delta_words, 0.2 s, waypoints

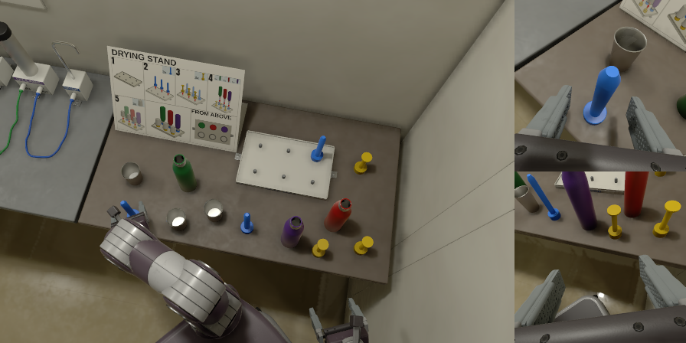R 216 1204 99, -17 67 72, 97 0 23, 94. L -356 1301 386, -29 66 69, 92 0 38, 70. Base. Camera 2193, 2 93 37, 100 -2 0

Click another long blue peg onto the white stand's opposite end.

R right 1 near 1 tipaway 0 L left 2 down 3 away 4 tipaway 0 B500500500
